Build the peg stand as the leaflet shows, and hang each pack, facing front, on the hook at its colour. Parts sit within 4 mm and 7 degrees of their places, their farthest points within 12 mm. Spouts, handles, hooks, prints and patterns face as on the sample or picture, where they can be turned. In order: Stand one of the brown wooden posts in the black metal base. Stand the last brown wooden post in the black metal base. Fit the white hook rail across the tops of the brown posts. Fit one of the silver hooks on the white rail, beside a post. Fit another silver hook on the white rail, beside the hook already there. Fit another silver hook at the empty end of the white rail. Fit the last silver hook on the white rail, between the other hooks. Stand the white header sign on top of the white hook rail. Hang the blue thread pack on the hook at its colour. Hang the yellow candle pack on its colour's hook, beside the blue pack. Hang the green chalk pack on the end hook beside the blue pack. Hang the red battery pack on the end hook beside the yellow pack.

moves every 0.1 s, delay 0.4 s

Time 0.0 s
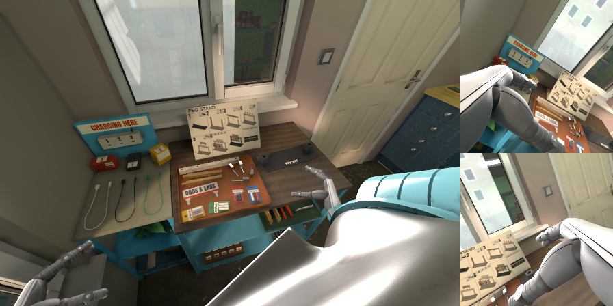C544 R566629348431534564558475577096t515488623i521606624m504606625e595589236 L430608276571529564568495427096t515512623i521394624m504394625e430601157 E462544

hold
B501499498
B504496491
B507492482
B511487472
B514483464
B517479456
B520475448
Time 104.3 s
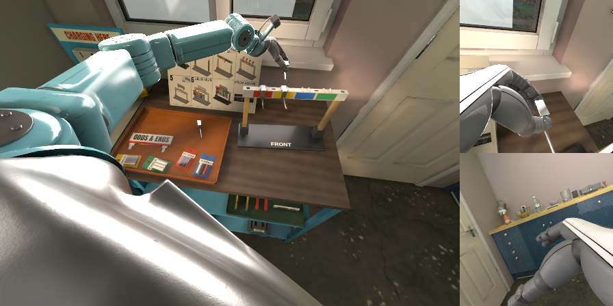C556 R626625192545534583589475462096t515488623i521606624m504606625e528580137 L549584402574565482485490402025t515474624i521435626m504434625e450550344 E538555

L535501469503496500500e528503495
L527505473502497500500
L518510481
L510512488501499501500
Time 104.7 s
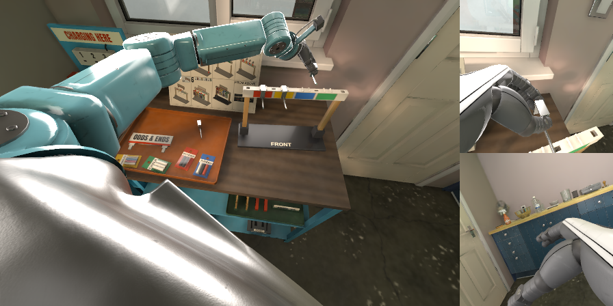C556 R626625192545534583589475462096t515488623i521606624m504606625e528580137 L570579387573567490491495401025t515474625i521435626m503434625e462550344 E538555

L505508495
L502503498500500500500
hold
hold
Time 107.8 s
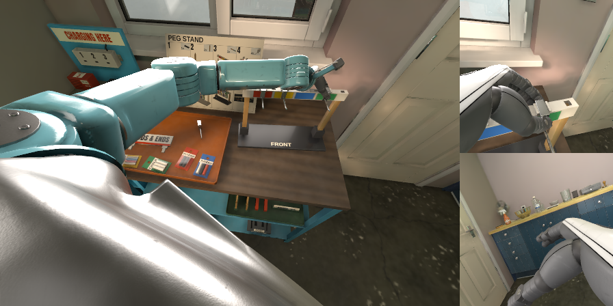C556 R626625192545534583589475462096t515488623i521606624m504606625e528580137 L581593377574567495495499400025t515474625i521435626m504434625e472559340 E538555

Lt500502500i500498500m500497500
Lt500504500i500495500m500495500
Lt500507499i500492499m500494499
Lt500504499
Lt500501500i500496500m500497500
Li500499500
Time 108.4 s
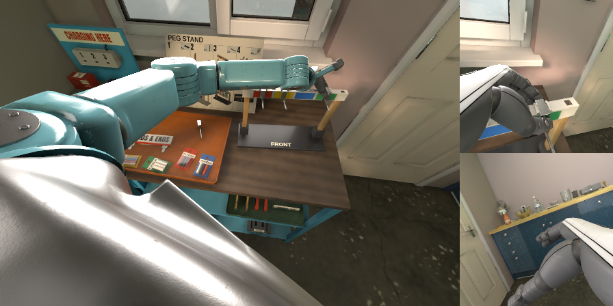C556 R626625192545534583589475462096t515488623i521606624m504606625e528580137 L581594377574567495495498400030t515477625i521433626m504432626e472559340 E538555

hold
hold
L497495500e497494503
L494490501
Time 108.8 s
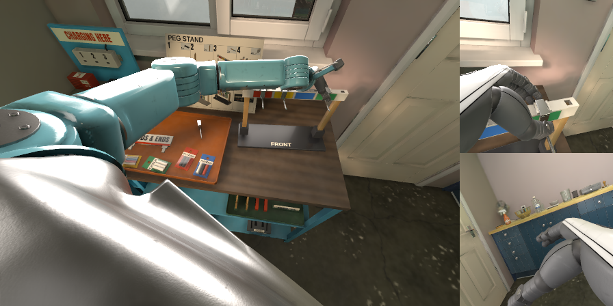C556 R626625192545534583589475462096t515488623i521606624m504606625e528580137 L581594377574567495495498400041t515481624i521425626m504426625e472559340 E538555

L490485505
L486483510
L478482520500502499500
L471484528500503498500
L465489535501503498500e470489506
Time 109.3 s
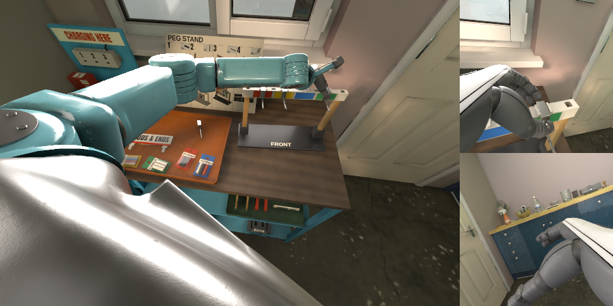C556 R626625192545534583589475462096t515488623i521606624m504606625e528580137 L580592377574567495495499400041t515481625i521425625m504425625e471557341 E538555

L462495537501502498500t500502500i500498500m500498500e471490505
L460502538501502498500t500503500i500497500m500497500e472494502
L460508536502501498500e476498500
L460517533503499498500i500499500m500499500e478503498
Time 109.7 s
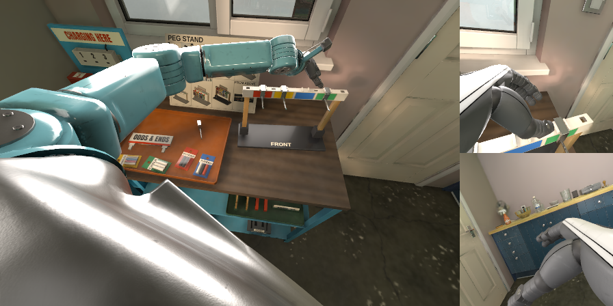C556 R626625192545534583589475462096t515488623i521606624m504606625e528580137 L571585384575566493492499400041t515481625i521425625m504425625e463554343 E538555

L461525527504497499500
L461531521504496499500
L461534514504495500500
L460536507503494500500
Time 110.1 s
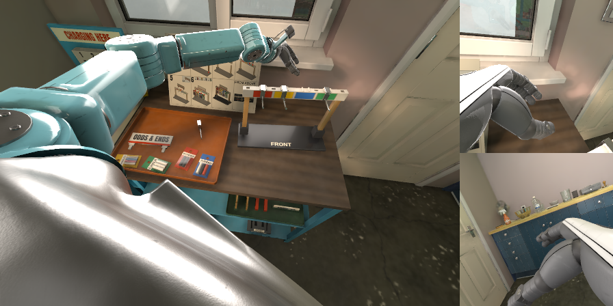C556 R626625192545534583589475462096t515488623i521606624m504606625e528580137 L555585400576564493490501401045t515483625i521423625m504423625e452551344 E538555

L460535501503493500500
L458533496502494501500
L456531493501494501500
L455528489500494501500
